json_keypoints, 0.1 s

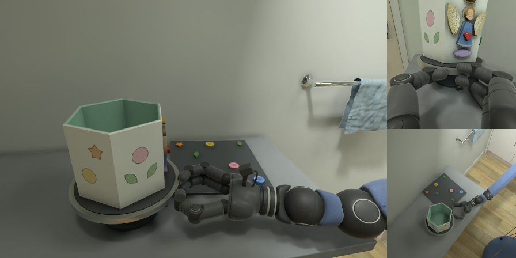R 697 -61 82, 68 73 1, 73 -68 0, 17, tips 0 -20 157, 15 19 160, -15 19 160. Camera 346 129 408, 76 -50 -42, -54 -84 2
{"arm": {"points": [615.0, -149.1, 81.0, 683.3, -48.7, 82.1, 710.3, -73.9, 82.0], "thumb": [0.0, -20.3, 157.3], "index": [15.2, 19.2, 159.9], "middle": [-15.2, 19.1, 159.9]}}

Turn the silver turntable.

{"arm": {"points": [662.2, -180.4, 82.3, 709.9, -68.7, 82.5, 741.8, -88.6, 82.5], "thumb": [0.0, -20.7, 158.3], "index": [15.2, 19.8, 159.9], "middle": [-15.2, 19.2, 159.8]}}
